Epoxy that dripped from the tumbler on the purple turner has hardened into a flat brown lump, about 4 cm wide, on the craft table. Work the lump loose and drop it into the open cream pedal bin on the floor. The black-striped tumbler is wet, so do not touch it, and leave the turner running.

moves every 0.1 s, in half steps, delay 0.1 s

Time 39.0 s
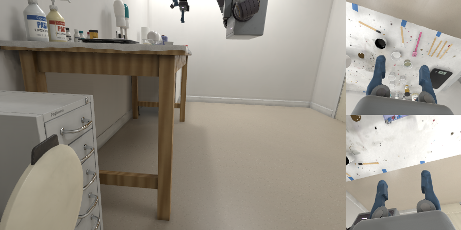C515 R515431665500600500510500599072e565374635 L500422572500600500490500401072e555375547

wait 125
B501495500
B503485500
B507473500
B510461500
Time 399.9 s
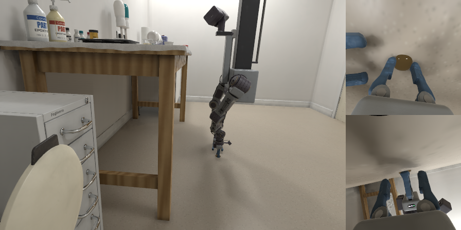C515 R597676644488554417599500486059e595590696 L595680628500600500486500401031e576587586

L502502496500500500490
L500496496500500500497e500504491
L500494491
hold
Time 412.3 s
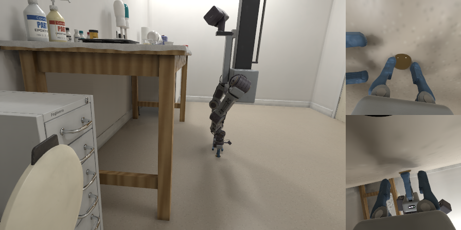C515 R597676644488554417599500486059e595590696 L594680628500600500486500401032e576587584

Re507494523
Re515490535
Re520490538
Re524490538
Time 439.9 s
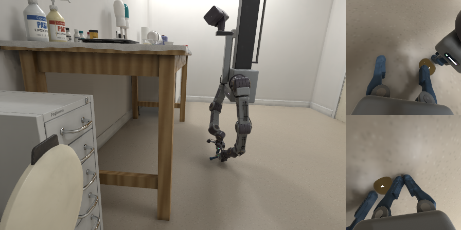C515 R596681638504595531512468594000e590590666 L584679617449556565580503560072e610594555

L502502510
hold
hold
hold
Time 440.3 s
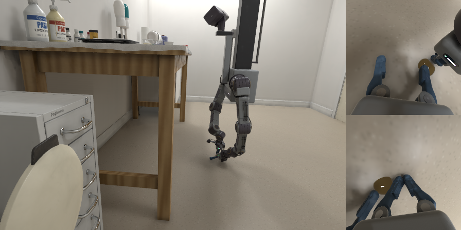C515 R596681638504595532512468594000e590590666 L584679618449556565580503560071e610594556

hold
hold
hold
hold
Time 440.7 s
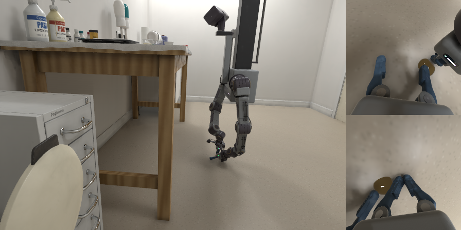C515 R596681638504595532512468594000e590590666 L584679618449556566580503560071e610594556

hold
hold
hold
hold
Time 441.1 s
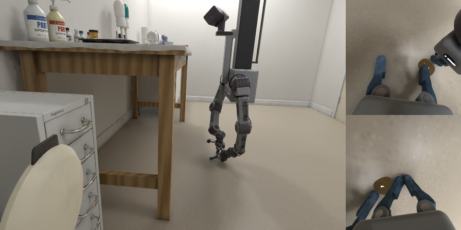C515 R596681638504595532512468594000e590591666 L584679618449556566580503560071e610594556

hold
hold
hold
hold
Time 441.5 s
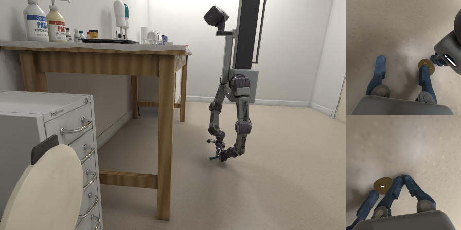C515 R596681638504595532512468594000e590591666 L584679618449556566580503560071e610594556

hold
hold
hold
hold
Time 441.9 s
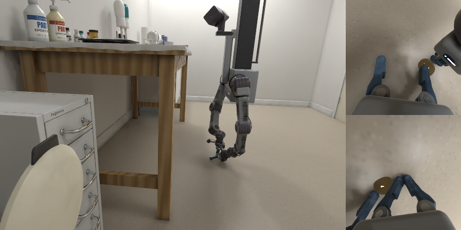C515 R596681638504595532512468594000e590591666 L584679618449556566580503560071e610594556

hold
hold
hold
hold
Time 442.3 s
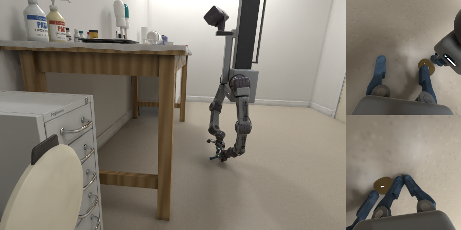C515 R596681638504595532512468594000e590591666 L584679618449556566580503560071e610594556

hold
hold
hold
hold
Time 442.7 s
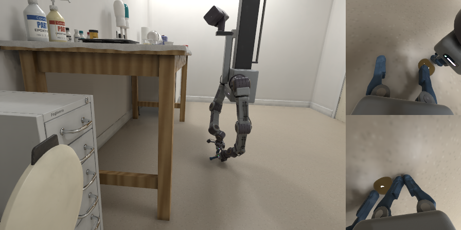C515 R596681638504595532512468594000e590591666 L584679618449556566580503560071e610594556

hold
hold
hold
hold
